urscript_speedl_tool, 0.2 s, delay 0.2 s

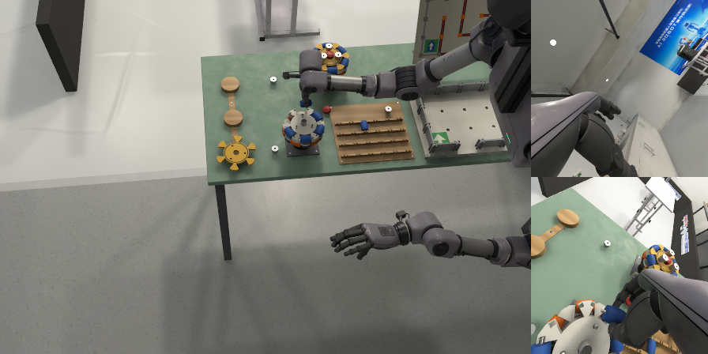R 164 1592 1261, 6 92 -39, 6 39 92, 12, tips 14 27 124, 22 64 125, 5 44 63, -12 42 56, -28 40 51. L 248 1460 641, -70 65 -31, 70 71 -7, 96, tips 15 12 123, 26 -105 124, 5 -106 125, -16 -106 122, -40 -102 103. Base. Camera 2556, 1 86 51, 100 -1 0

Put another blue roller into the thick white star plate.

speedl(in_tool([0.003, 0.009, 0.022, 0.00, 0.00, 0.00]), a=5) # right
rq_move(255) # right
set_thumb([0.000, 0.000, 0.000]) # right
set_index([0.000, 0.000, 0.000]) # right
set_middle([0.000, 0.000, 0.000]) # right
set_ring([0.000, 0.000, 0.000]) # right
set_little([0.000, 0.000, 0.000]) # right
speedl(in_tool([0.000, 0.000, 0.000, 0.00, 0.00, 0.00]), a=5) # left
rq_move(0) # left
set_thumb([0.000, 0.000, 0.000]) # left
set_index([0.000, 0.000, 0.000]) # left
set_middle([0.000, 0.000, 0.000]) # left
set_ring([0.000, 0.000, 0.000]) # left
set_little([0.000, 0.000, 0.000]) # left
set_base([0.000, 0.000, 0.00])
